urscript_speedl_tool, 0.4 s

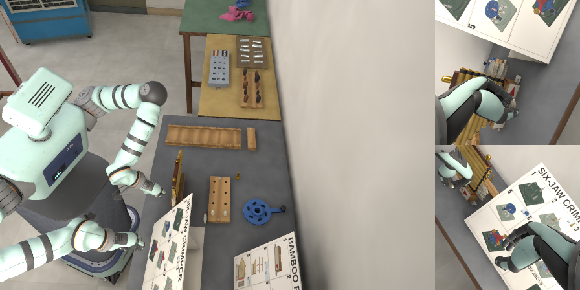R -233 939 320, 0 100 0, 98 0 18, 21, tips 12 22 104, 17 56 105, 4 56 105. L -188 1008 549, 7 95 29, -97 0 24, 6, tips 14 -28 104, 18 -47 105, 4 -47 106. Base. Camera 1063, 4 78 62, 100 -5 0

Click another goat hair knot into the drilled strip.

speedl(in_tool([0.000, -0.001, 0.000, 0.00, 0.00, 0.00]), a=5) # right
rq_move(188) # right
set_thumb([0.000, 0.000, 0.000]) # right
set_index([0.000, 0.000, 0.000]) # right
set_middle([0.000, 0.000, 0.000]) # right
speedl(in_tool([0.036, 0.003, 0.081, 0.00, -0.03, 0.00]), a=5) # left
rq_move(255) # left
set_thumb([0.000, 0.000, 0.000]) # left
set_index([0.000, 0.000, 0.000]) # left
set_middle([0.000, 0.000, 0.000]) # left
set_base([0.000, 0.000, 0.000])
